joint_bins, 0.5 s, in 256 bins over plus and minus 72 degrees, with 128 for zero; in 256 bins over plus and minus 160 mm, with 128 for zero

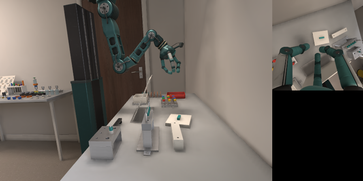R joints 2 3 133 9 -93 130, 453 -49 258, 27 -37 -89, -75 -66 5, 26, tips 0 -35 152, 12 7 152, -13 7 153. Torso joints 826. Base. Camera 459 -938 317, -25 95 -18, 97 24 -7

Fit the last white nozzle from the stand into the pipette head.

173 134 125 152 114 121 44 128 128 128 128 128 128 128 128 128 128 128 128 128
